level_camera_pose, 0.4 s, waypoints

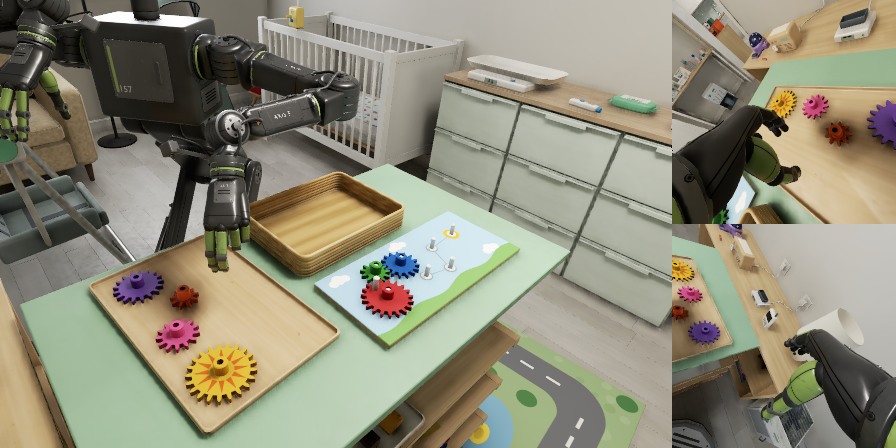R -538 320 786, 0 100 0, -18 0 -98, 96, tips 15 -12 123, 21 106 124, 4 106 125, -13 107 122, -28 104 102. L -187 496 637, 0 100 0, -10 0 100, 58, tips 15 -10 124, 24 -83 125, 6 -83 125, -10 -40 66, -22 -39 60. Camera 605, 3 55 83, 100 -5 0
R365580447500600500482500402096t500500500i500500500m500500500r500500500l500500500 L453624409500600500490500600058t500500500i500500500m500500500r500500500l500500500

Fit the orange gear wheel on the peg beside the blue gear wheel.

R366580447500600500480500402096 L435631404500600499496501600058t500501500i500499500m500499500l501500499
